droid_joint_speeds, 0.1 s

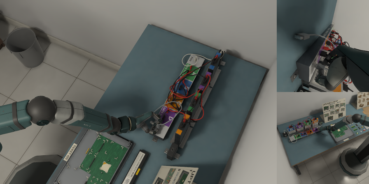R joints 48 82 69 -39 -68, 541 -578 55, 2 -86 -51, 100 -1 5, 4, tips 18 33 106, 18 59 108, 7 45 63. Torso joints 768. Base. Camera 102 -811 1431, 36 27 -89, 47 -88 -7

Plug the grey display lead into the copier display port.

[0.00, 0.02, -0.03, 0.01, 0.00, 1.00, 0.000, 0.000, 0.000, -0.007, 0.012, -0.001, 0.000, -0.001, 0.013, 0.000, 0.000, 0.000, 0.00]
